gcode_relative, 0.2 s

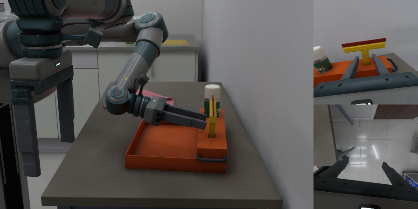R 464 -670 231, 0 0 -100, 0 -100 0, 128. L 688 -161 120, 97 5 -22, 5 -100 0, 52. Base. Camera 757 -1241 504, -18 94 -30, 98 18 0

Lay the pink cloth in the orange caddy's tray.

T2 G91 G1 X-17.7 Y-0.7 Z8.8 A-0.7 B6.0 C-0.2 S64.1
